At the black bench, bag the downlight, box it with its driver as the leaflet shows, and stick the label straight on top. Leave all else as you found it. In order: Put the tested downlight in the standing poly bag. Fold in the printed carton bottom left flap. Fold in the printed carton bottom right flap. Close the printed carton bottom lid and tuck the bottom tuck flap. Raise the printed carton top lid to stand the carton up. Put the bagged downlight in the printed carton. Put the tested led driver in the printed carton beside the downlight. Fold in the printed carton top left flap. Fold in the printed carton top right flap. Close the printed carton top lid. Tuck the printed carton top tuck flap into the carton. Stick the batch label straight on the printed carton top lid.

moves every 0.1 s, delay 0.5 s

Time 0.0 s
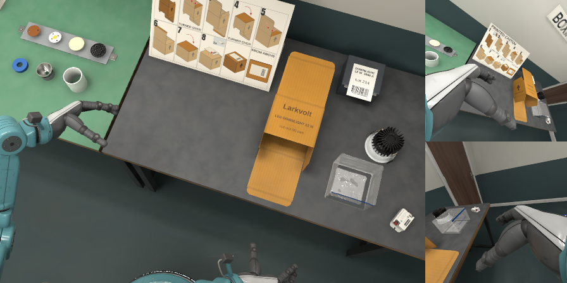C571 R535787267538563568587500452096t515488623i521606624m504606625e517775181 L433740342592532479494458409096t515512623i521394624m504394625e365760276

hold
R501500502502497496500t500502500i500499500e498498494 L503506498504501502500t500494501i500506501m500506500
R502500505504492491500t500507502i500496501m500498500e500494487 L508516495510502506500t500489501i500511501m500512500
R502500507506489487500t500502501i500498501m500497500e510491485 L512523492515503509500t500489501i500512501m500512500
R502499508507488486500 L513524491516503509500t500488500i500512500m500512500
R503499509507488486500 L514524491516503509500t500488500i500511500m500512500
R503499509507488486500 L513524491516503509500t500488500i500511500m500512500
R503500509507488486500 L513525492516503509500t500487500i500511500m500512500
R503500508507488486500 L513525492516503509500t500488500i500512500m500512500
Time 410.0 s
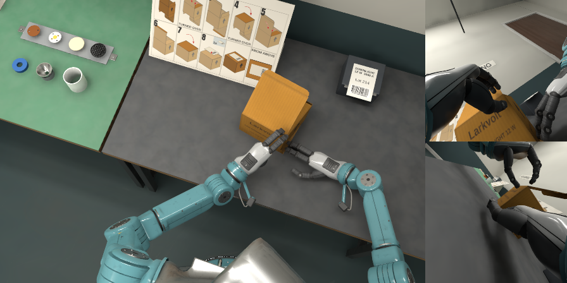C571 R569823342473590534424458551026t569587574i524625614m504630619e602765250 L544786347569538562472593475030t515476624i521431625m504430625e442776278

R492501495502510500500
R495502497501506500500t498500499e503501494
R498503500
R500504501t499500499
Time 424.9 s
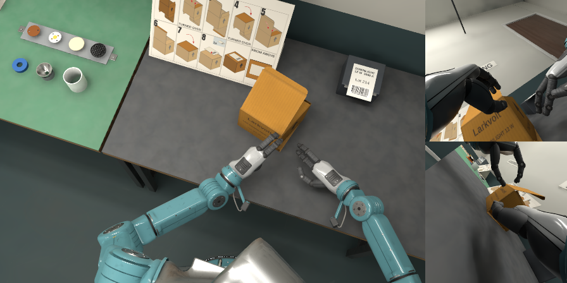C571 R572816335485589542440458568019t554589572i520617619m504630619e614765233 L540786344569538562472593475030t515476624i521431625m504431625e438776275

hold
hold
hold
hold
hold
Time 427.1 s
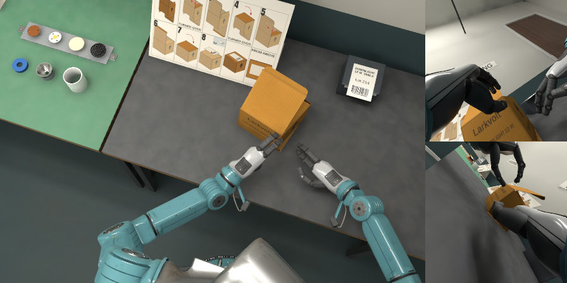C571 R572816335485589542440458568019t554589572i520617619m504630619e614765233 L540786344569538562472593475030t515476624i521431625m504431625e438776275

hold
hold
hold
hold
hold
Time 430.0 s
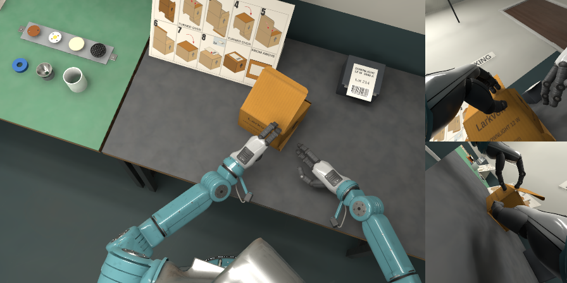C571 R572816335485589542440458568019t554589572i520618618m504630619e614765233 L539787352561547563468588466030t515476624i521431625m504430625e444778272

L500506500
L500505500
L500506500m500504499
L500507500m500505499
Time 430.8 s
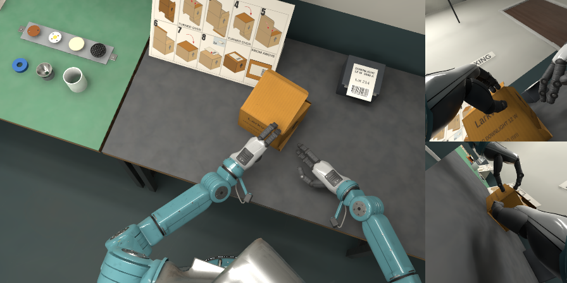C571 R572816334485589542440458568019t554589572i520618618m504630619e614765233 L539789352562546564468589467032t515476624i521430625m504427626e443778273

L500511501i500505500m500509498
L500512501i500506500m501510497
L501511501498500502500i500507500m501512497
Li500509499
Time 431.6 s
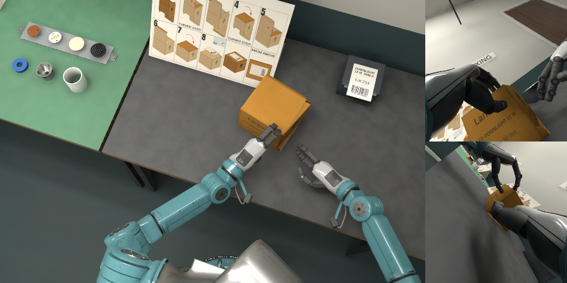C571 R572816334485589542440458568019t554589572i520618618m504630619e614765233 L539790352562544565469590468035t515476624i521426626m504426626e442777275

R501501502 Li499511498m500516495
Li499511498m500516495
Li499511498m500516495
Li500511497m500517494
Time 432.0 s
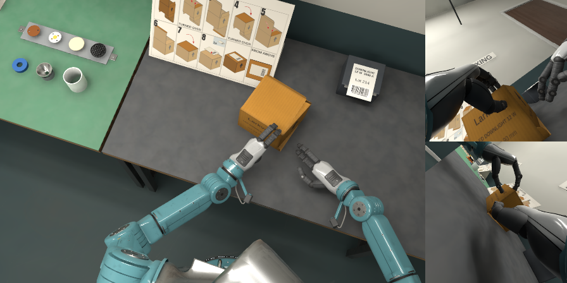C571 R572816334485589542440458568019t554589572i520618618m504630619e614765233 L539790352562544565469590468033t515476624i522428626m504427626e443777275

Li500512497
hold
Lm501517494
hold
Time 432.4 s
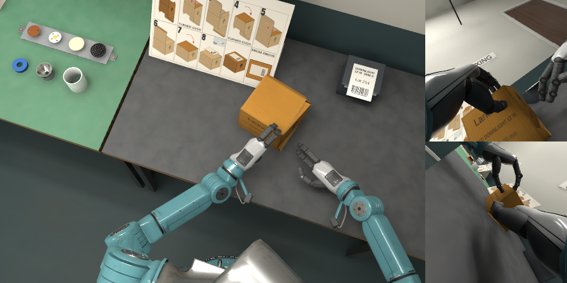C571 R572816334485589542440458568019t554589572i520618618m504630619e614765233 L539790352562544565470590468032t515476624i521429626m504428626e443777275

Lm501517494
Li499511498
Lm500518494
hold
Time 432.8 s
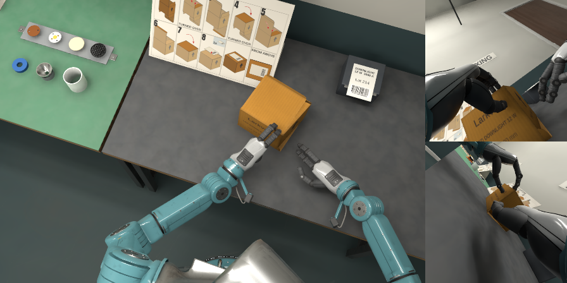C571 R572816334485589542440458568019t554589572i520618618m504630619e614765233 L539790352562544565469590468031t515476624i521430625m504429626e443777275

Li499511498m500518493
hold
hold
Li500511498m501518493
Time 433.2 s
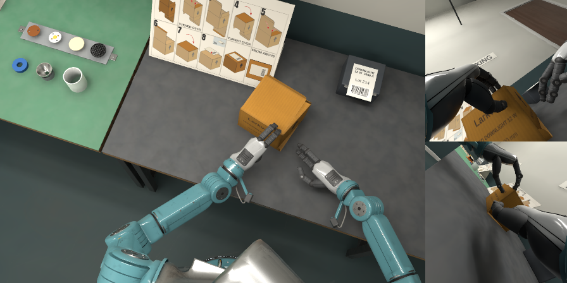C571 R572816334485589542440458568019t554589572i520618618m504630619e614765233 L539790352562544565470590468031t515476624i521430625m504429626e443777275

hold
hold
Lm501518493
hold
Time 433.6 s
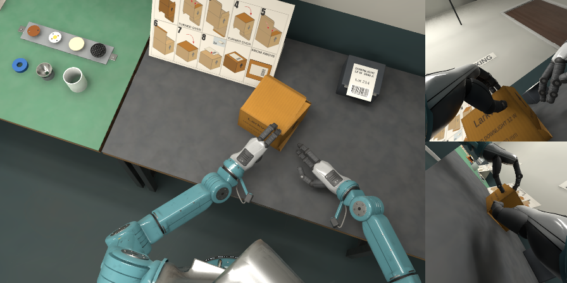C571 R572816334485589542440458568019t554589572i520618618m504630619e614765233 L540790352562544565470590468030t515476624i521431625m504430626e443777275

hold
Lm500518492
hold
Lm500519492
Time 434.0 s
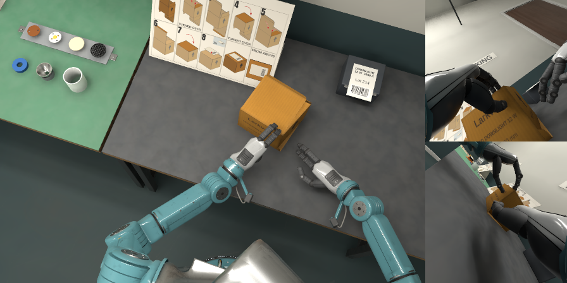C571 R572816334485589542440458568019t554589572i520618618m504630619e614765233 L539789352562544565470590468030t515476624i521431626m504430626e443777275

Li500510497
hold
hold
hold
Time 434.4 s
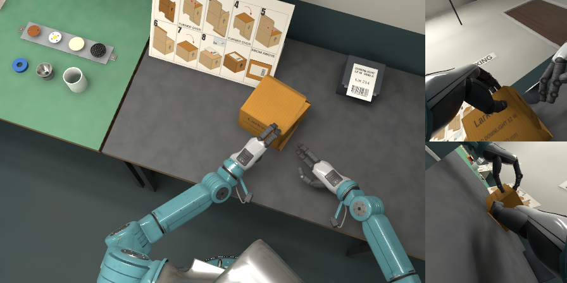C571 R572816334485589542440458568019t554590572i520618618m504630619e614765233 L539789352562544565470590468030t515476624i521431626m504430625e443777275

hold
Li499509498
hold
hold
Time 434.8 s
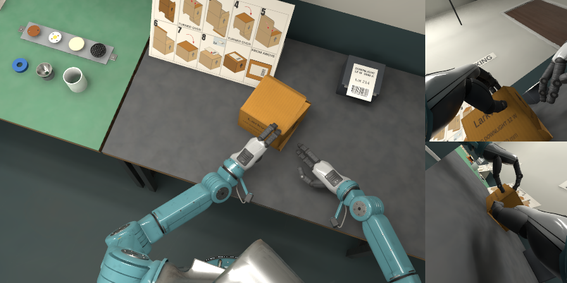C571 R572816334485589542440458568019t554589572i520618618m504630619e614765233 L540789352562544565470590468029t515476624i521432625m504430625e443777275

hold
Li500508499
hold
hold
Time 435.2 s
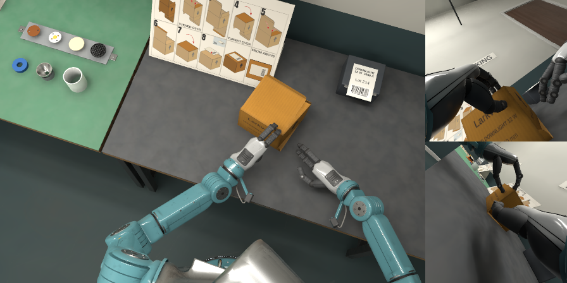C571 R572816334485589542440458568019t554589572i520618618m504630619e614765233 L540789352562544565470590468029t515476624i521432625m504431625e443777275

hold
Li500508498
hold
hold
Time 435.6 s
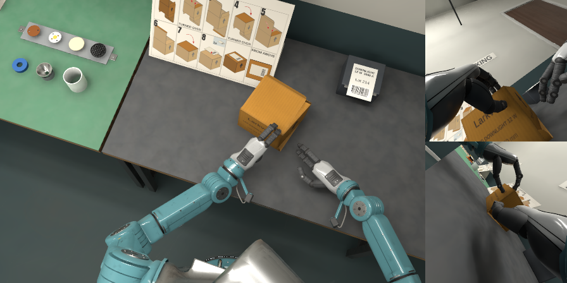C571 R572816334485589542440458568019t554589572i520618618m504630619e614765233 L540789352562544565469590468030t515476624i521431625m504430625e443777275

Lm501519493
hold
hold
hold
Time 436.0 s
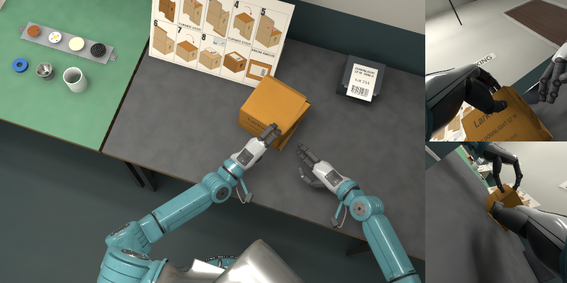C571 R572816334485589542440458568019t554589572i520618618m504630619e614765233 L540789352562544565469590468030t515476624i521431625m504430625e443777275

Li500507499
hold
hold
hold
hold
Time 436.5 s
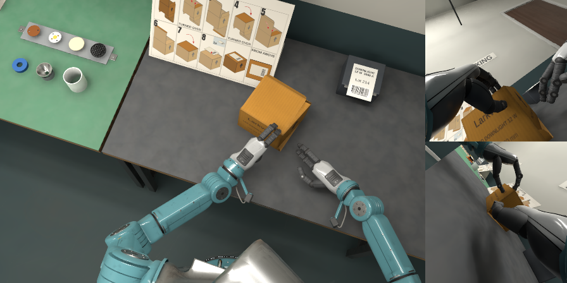C571 R572816334485589542440458568019t554589572i520618618m504630619e614765233 L539789352562544565470590468030t515476624i521431625m504430625e443777275

hold
hold
hold
Li499508498
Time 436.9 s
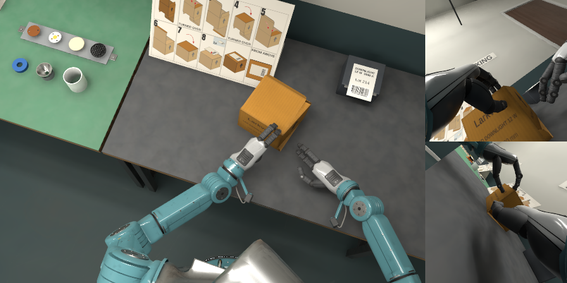C571 R572816334485589542440458568019t554589572i520618618m504630619e614765233 L539789352562544565470590468030t515476624i522431626m504430625e443777275

Lm500520492
R503497499 L499510498t500504500i499503498m500515493
R509486495 L496501494t500510500i500496499m501509494
R515476490500501501500 L493491491t500515500i500487500m501502496
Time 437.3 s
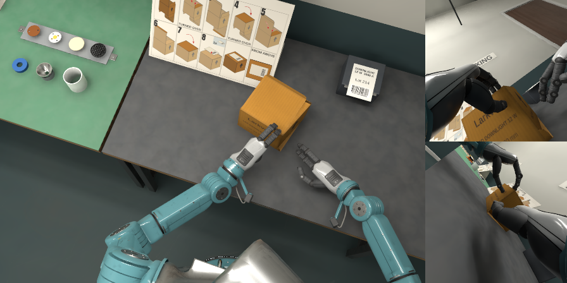C571 R572816334485589542440458568019t554589572i520618618m504630619e614765233 L539789352562544565470590468030t515476624i522431626m504430625e443777275

R516471486501503502500 L492483490498502503500t500518500i500478501m501491499
R515471484502506503500 L492478493499504504500t500519500i500477501m500480504
R513471483504509505500 L491481496498508507500t500518500i500479500m500469504
R511472482505512507500 L491484499498512509500t500511500i500489500m499473502
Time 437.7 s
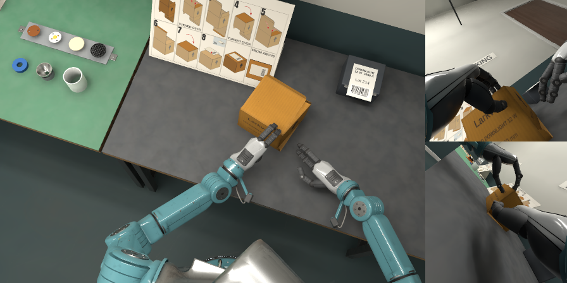C571 R573814334485589542440458568019t554589572i520618618m504630619e616764231 L539789351562545565469589468031t515477624i521431625m504431625e442778273

R510472482505513508500 L491485500498514511500t500508499i500495500e488495513
R510472482505513508500 L490485501498515512500i500497500e486492520
R511472482506513508500 L491486501498515513500
R511472481506514508500 L491486501498515513500m500499500
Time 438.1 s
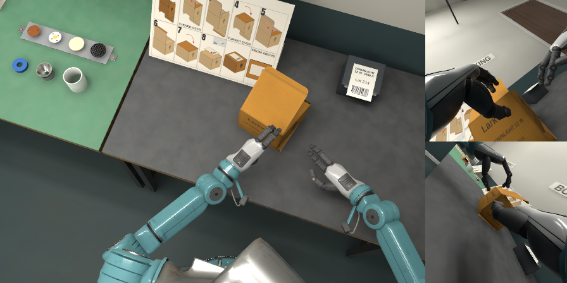C571 R580802328485588545445454570019t554589572i520618618m504630619e622761221 L536783348562550561462587467068t515498625i521408626m505421624e441779265

R511472481505514507500 L491486501498514513500
R509476484504512506500 L491486501497514513500
R506487492 L492486501497513514500
R502497498501502501500 L492487501498513514500
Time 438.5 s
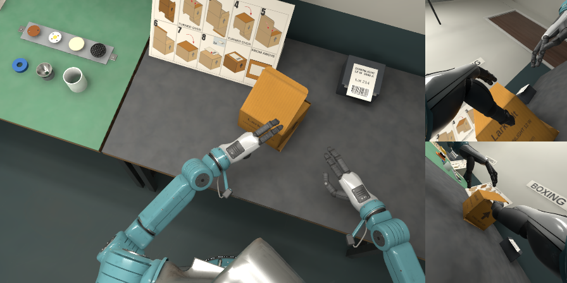C571 R584790321484582555465444575019t554589572i520618618m504630619e619764206 L532777347564562546443578474094t515508624i521398625m504399625e436776273

L493487501498513514500
L493486500498513515500
L493486500498512515500
L493486500498511515500
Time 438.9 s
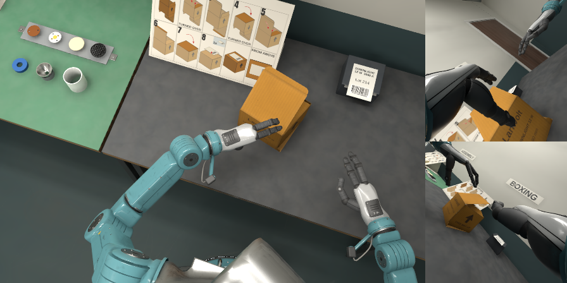C571 R588779314487577563484436575019t554590572i520618618m504630619e610768195 L528771347558575531424564486096t515509624i521397625m504398625e430768287

L492486500498511516500
L493486500498511516500
L493487500499511517500
L494487500499510516500
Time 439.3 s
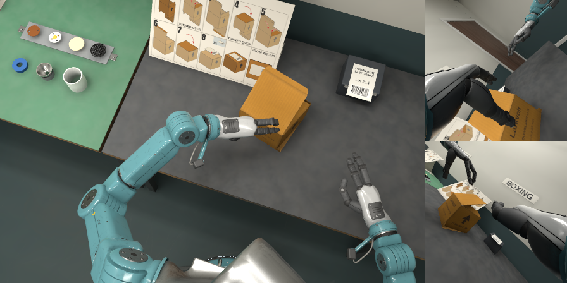C571 R589778314487576563485436575019t554589572i520618618m504630619e609769195 L524766347545587520411546500096t515509624i521397625m504398625e429758300

L495489500499508513500
L496491500499506510500
L497494500499504508500
L498496499499503506500
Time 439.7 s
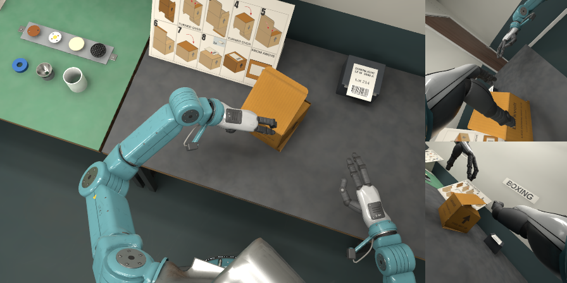C571 R589778314487577563485436575019t554589572i520618618m504630619e609769195 L520760346526596511404525514096t515509624i521397625m504398625e433748311

L499498499500502503500
L499499500500501501500
hold
hold
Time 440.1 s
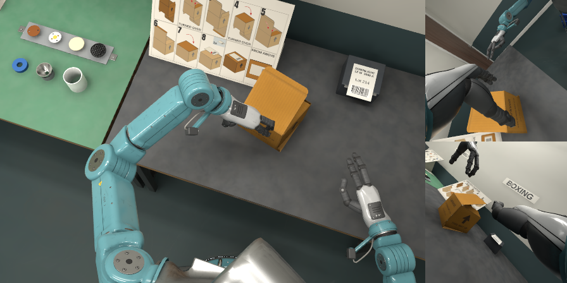C571 R589779314487577563485436575019t554589572i520618618m504630619e609769195 L517756346510599509403507525096t515509624i521397625m504398625e438741317

hold
hold
hold
R500500499
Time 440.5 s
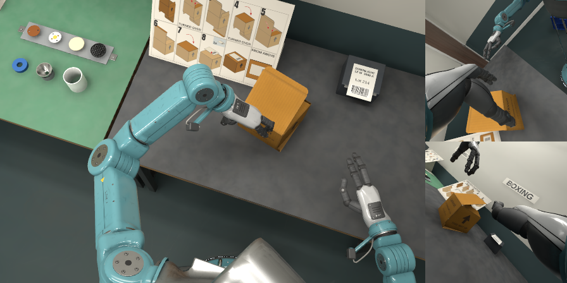C571 R589779314487577563485436575019t554590572i520618618m504630619e609769195 L517755346506600508404503527096t515509624i521397625m504398625e439740318

hold
hold
hold
R499500500
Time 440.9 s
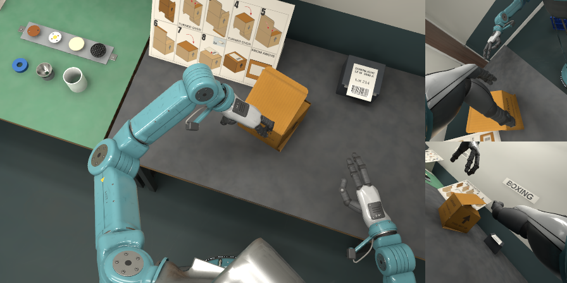C571 R589779314487577563485436575019t554589572i520618618m504630619e609769195 L517755346506600508404503527096t515509624i521397625m504398625e439740318

Rt510489512i500488506m500489505
Rt520482516i502487506m500484507
Rt519482515i503485506m499484506
Rt518479512i504485505m499484505
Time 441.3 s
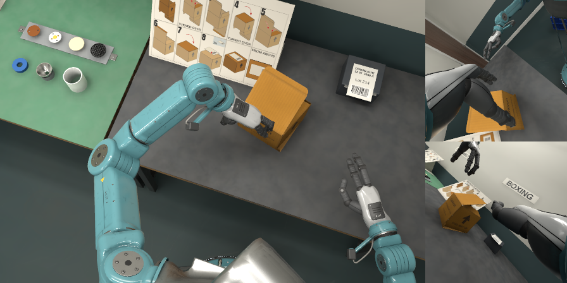C571 R589778313487577563485436575019t554589572i520618618m504630619e609769195 L517755346506600508404503527096t515509624i521397625m504398625e439740318

Rt516475510i504484504m498484504
Rt514473509i503484503m500484503
Rt512471507i501484502m500484502
Rt509470504i499484501m501484501
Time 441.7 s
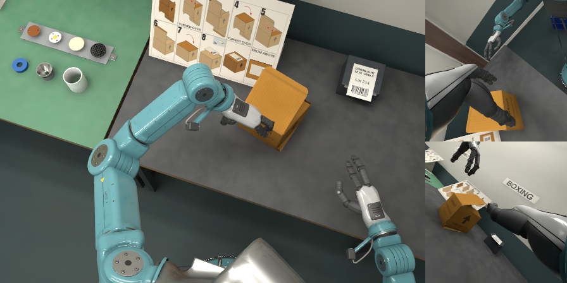C571 R588778313487577563485436575019t570575585i521604625m504616625e609769195 L517755346506600508404503527096t515509624i521397625m504398625e439740318

Rt507469501i498484500m501484500
Rt505470499i498484499m501484499
Rt503472497i498484498m500484498
Rt500473496i498487498m500485497
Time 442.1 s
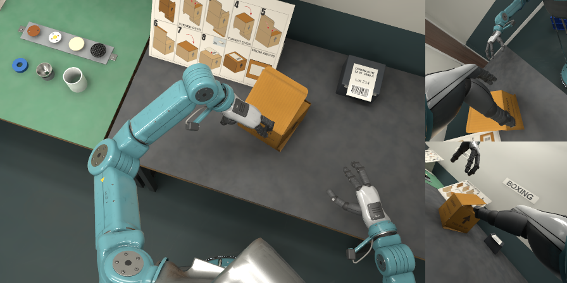C571 R588778313487577563485436575029t587546597i525584629m503597629e609769195 L517755346506600508404503527096t515509624i521397625m504398625e439740318

Rt493477500i499490498m500485496
Rt491484503m501485495
Rt489490506i500498499m501486494
Rt488494507i500499499m501486493 B505498500
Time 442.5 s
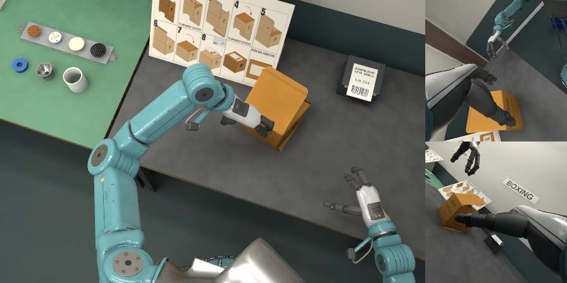C571 R588778313487577563485436575045t595511598i523565629m504577629e609769195 L517755346506600508404503527096t515509624i521397625m504398625e439740318

Rt488496507i500499499m500487492 B516494500
Rt488497507i500496498m500488492 B530489501
Rt486497507i499495497m500488491 B542484501
R502501502t485498507i499495497m501489490 B549481501
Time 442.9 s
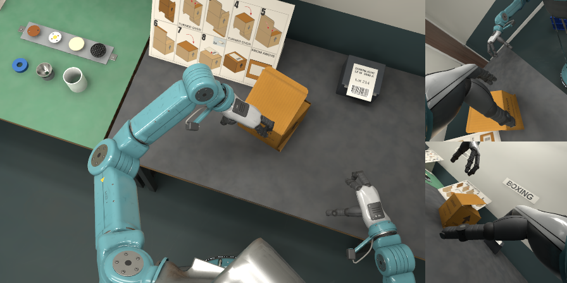C571 R588778313487577563485436575054t586488599i522555627m505559623e609769195 L517755346506600508404503527096t515509624i521397625m504398625e439740318

Rt486498506i499495497m501490490 B551481501
Rt484499506i500495497m500493492 B547482501
Rt483499506i500495497m500496493 B539485501
Rt483499505i500496497m500498495 B526490500
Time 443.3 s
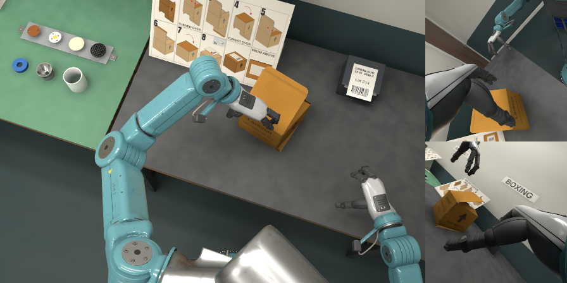C571 R594778321487576563485436575050t573484607i522552625m504545615e614769201 L522755353506600508404504527096t515509624i521397625m504398625e443740323

Rt482500504i499497497m500499495 B511496500
Rt485500503i499497497m500500495
Rt485501502i499497497m500500495
Rt483501502i500497497m500500496
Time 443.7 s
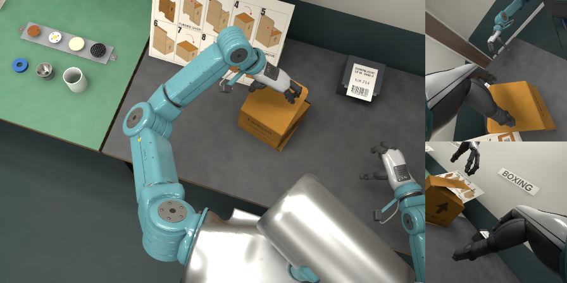C571 R609779339487577563485436575043t555482615i521546621m505533604e628769218 L537756371506600508404503526096t515509624i521397625m504398625e457740341

Rt484502501i500497496m500500495
Rm500500495
Rt494501500i500498496m500500495
Ri500497496m500501496
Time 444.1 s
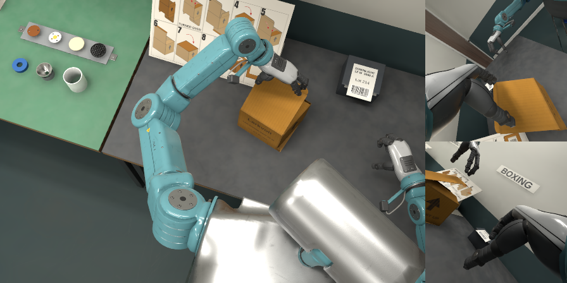C571 R611778342487576563484436575040t532481620i520541617m505532596e633769224 L539755374506600508404503526096t515509624i521397625m504398625e462740346

Ri500497496m500501497
Ri500497496
Ri500498496
Ri500498496
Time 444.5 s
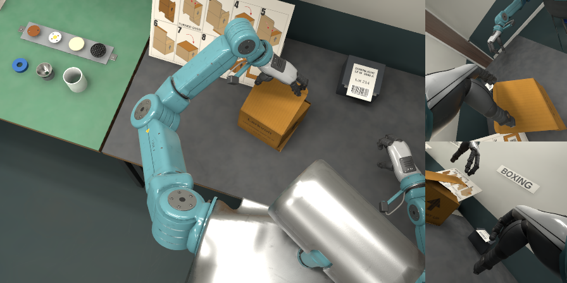C571 R612778342487576563485436575037t516483621i520538612m505532590e633769224 L540755375506600508404503526096t515509624i521397625m504398625e462740346

Ri500499496
Ri499499496
Ri499499496
Ri500499496
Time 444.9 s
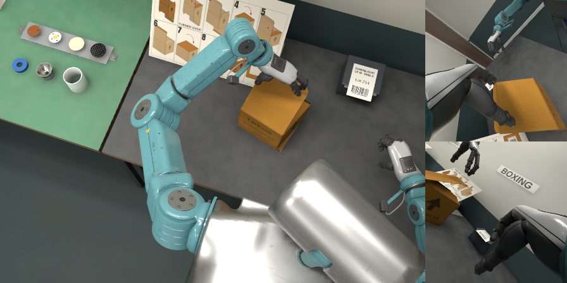C571 R612778342487577563485436575035t515483621i520534607m505533587e633769224 L540755375506600508404503526096t515509624i521397625m504398625e462740346

Ri500499496
Ri500499496
Ri500499496
Ri500499496
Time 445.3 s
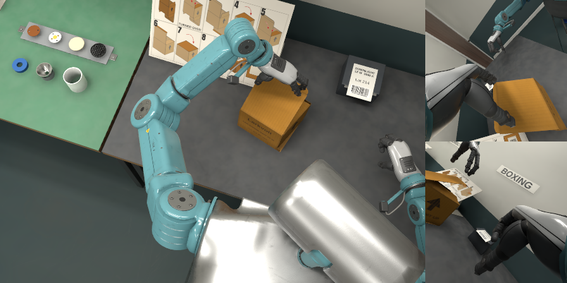C571 R612778342487577563485436575035t515483621i519532601m505533587e633769224 L540755375506600508404503526096t515509624i521397625m504398625e462740346

Ri500499496
Ri500500496
Ri500500496
Ri500500496
Ri500500496
hold
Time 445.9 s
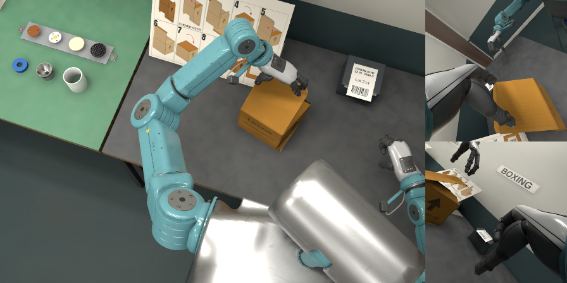C571 R612778342487577563485436575034t515483621i519531594m505533587e633769224 L540755375506600508404503526096t515509624i521397625m504398625e462740346

hold
hold
hold
hold
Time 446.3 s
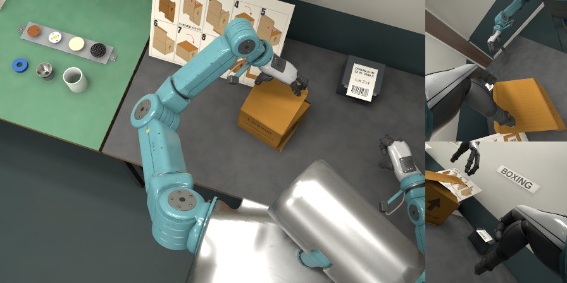C571 R612778342487577563485436575034t515483621i519531588m505533587e633769224 L540755375506600508404503526096t515509624i521397625m504398625e462740346

hold
hold
hold
hold
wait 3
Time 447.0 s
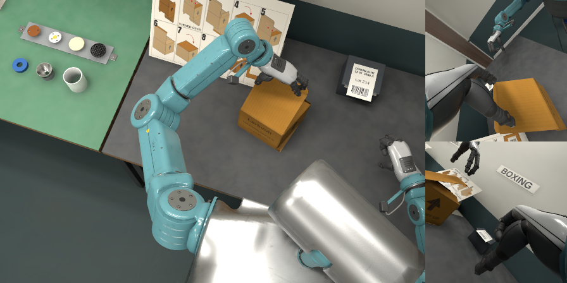C571 R612778342487577563485436575034t515483621i519531588m505533587e633769224 L540755375506600508404503526096t515509624i521397625m504398625e462740346

hold
hold
hold
hold
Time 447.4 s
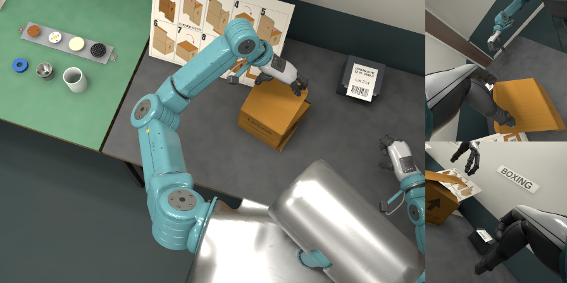C571 R612778342487577563485436575034t515483621i519531588m505533587e633769224 L540755375506600508404503526096t515509624i521397625m504398625e462740346

hold
hold
hold
hold
hold
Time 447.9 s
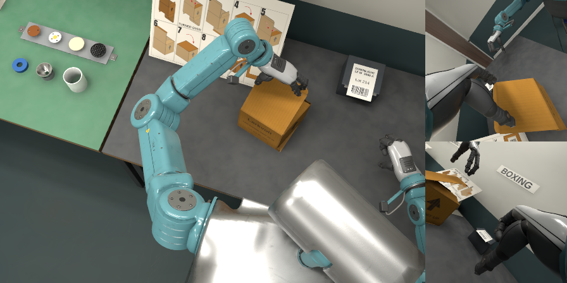C571 R612778342487577563485436575034t515483621i519531588m505533587e633769224 L540755375506600508404503526096t515509624i521397625m504398625e462740346

hold
hold
hold
hold
hold
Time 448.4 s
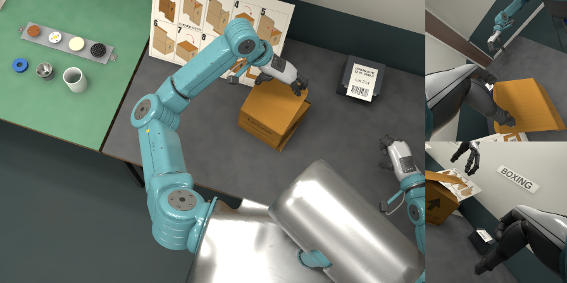C571 R612778342487577563485436575034t515483621i519531588m505533587e633769224 L540755375506600508404503526096t515509624i521397625m504398625e462740346

hold
hold
hold
hold
